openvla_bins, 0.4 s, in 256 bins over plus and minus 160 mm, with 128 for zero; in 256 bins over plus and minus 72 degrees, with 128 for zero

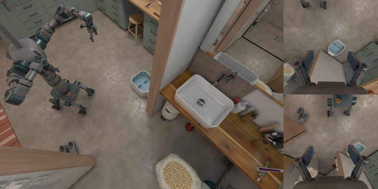R -780 -163 1223, -2 44 90, 18 -88 44, 96. L -479 -574 1365, -2 44 90, 18 -88 44, 96. Base. Camera 2089, 2 -44 -90

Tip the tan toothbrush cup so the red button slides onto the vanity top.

128 128 128 128 128 128 255 128 128 128 128 128 128 255 225 87 136
